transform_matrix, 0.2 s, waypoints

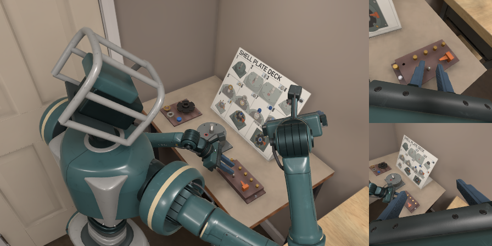R 350 -359 505, 83 25 -49, 47 -80 38, 110. L 439 -161 75, 38 -67 -64, -87 -49 0, 26. Base. Camera -273 -513 1037, 57 46 -68, 63 -78 -1
right matrix: 0.295 0.470 0.832 0.350 0.550 -0.795 0.255 -0.359 0.781 0.382 -0.494 0.505; gripper: 0.110
left matrix: 0.314 -0.872 0.376 0.439 -0.561 -0.490 -0.667 -0.161 0.766 -0.001 -0.643 0.075; gripper: 0.026
base: 0.000 0.000 0.000

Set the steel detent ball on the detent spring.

left matrix: 0.315 -0.871 0.376 0.439 -0.561 -0.491 -0.667 -0.163 0.766 -0.001 -0.643 0.069
